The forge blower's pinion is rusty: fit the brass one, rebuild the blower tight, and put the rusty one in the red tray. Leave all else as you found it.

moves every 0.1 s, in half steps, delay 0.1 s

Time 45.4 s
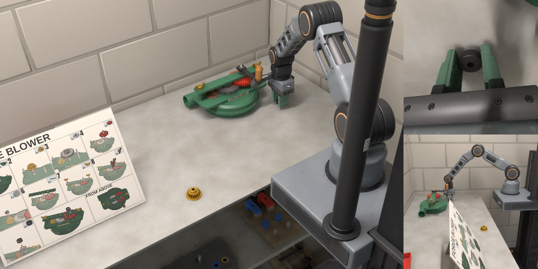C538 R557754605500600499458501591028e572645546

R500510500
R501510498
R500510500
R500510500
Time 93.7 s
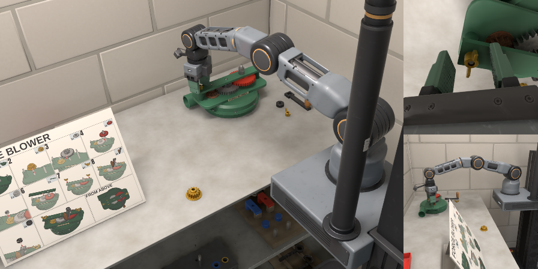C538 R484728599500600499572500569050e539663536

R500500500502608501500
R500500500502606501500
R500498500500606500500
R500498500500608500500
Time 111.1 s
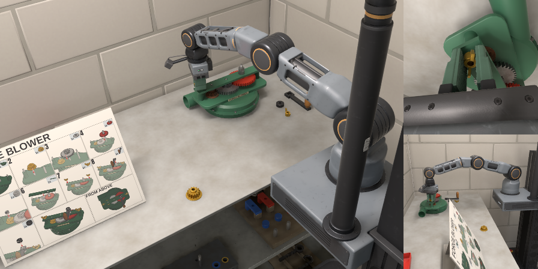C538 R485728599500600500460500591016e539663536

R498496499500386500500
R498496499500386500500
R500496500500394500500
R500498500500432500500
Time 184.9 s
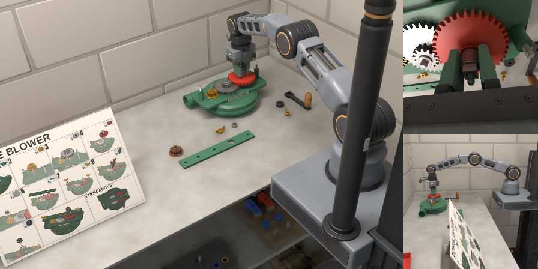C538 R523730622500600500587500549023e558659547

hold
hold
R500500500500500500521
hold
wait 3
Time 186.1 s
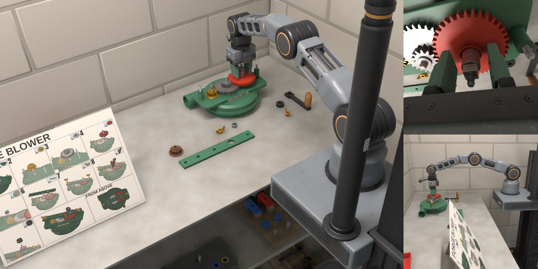C538 R523729622500600500587500549044e558659547

R499446497
R499440490
R495450474500502500492
R489472444500504500500
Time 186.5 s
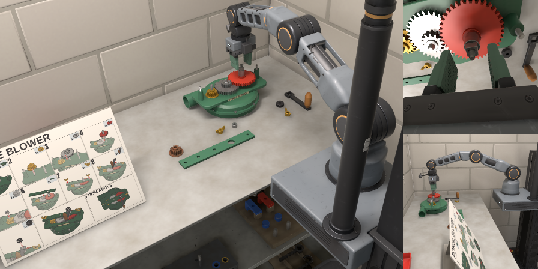C538 R523718619500600500587500548044e558652544

R487498420500506500500
R484522409500506500500
R485538407500506500500
R484550409500506500500
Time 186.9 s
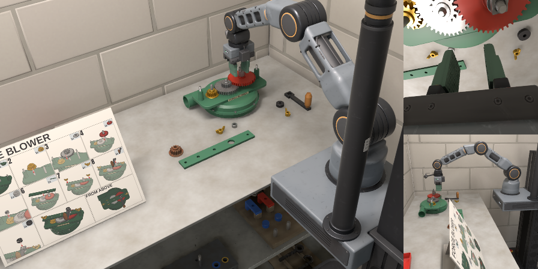C538 R519722601500600501590500545036e558637533

R486554415498506499500
R485560419498506499500
R487566425
R487570427499504502500
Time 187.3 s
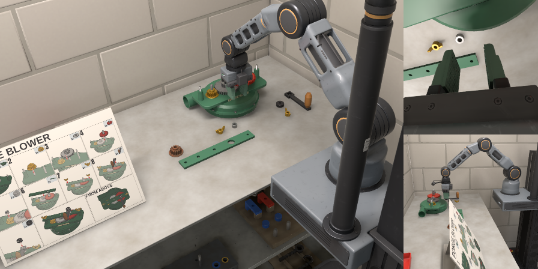C538 R516734583501600501591499541036e555633528

R490566443499504502500
R495554465
R499536483
R499514495500502500500
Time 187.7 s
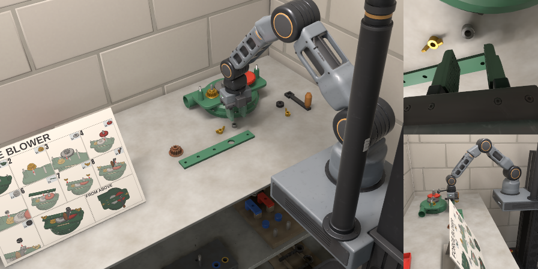C538 R515746574500600500592500539036e551635528

hold
R500500500
hold
R499508506
R494522515
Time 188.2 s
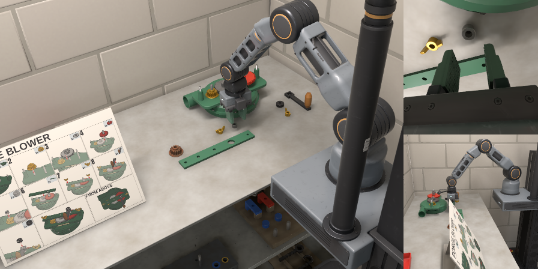C538 R515747574500600500592500538036e551636528

R492534518
R494540515
R498536508
R500528504
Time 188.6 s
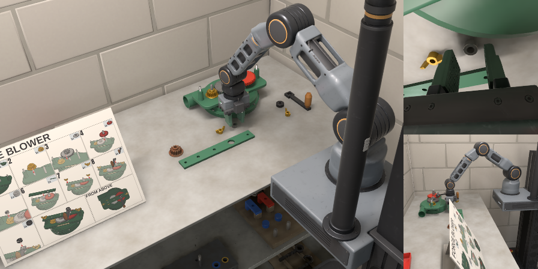C538 R513754578500600500592500538036e548643532

R500516500
R500508500
hold
hold
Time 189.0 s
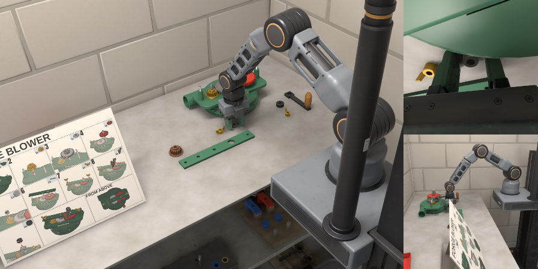C538 R513757578500600500592500538036e548644533

R500498500500500500464
hold
hold
hold
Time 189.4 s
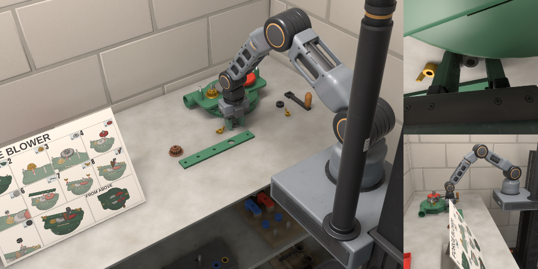C538 R513757578500600500592500538031e548644533

hold
hold
hold
hold
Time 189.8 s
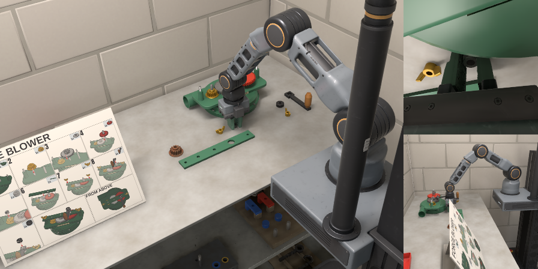C538 R513757578500600500592500538017e548644533

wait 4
R500502500
hold
hold
R501480503
R499456502
R496426507
R490408513500502500500
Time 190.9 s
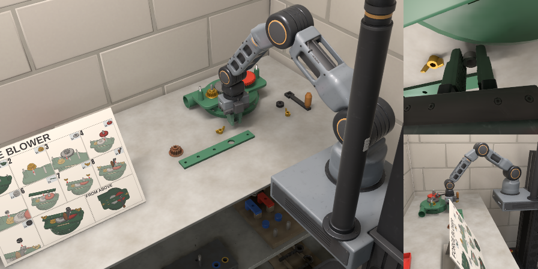C538 R513748578500600500592500538017e550639530

R482400526500504500500
R474406540500506500500
R462420556498508499500
R452438569498510499500
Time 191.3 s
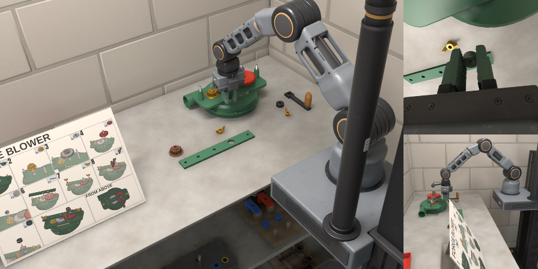C538 R507728587500600500594500535017e552636528

R445462581500512500500
R445486581502514501500
R457512565502510501500
R473526542502506501500
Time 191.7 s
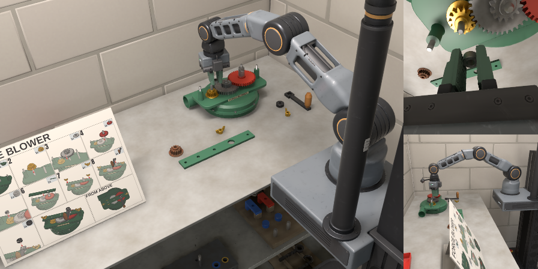C538 R497724603500600500596500527017e546653537

R486520520
R496508507500502500500
hold
R500500500
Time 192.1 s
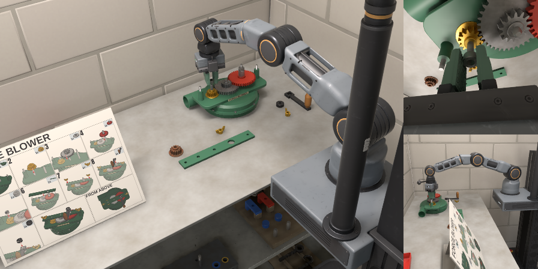C538 R495726605500600500597500525017e544659539

R500502500
R500508500
R500516500
R500520500
R500520500
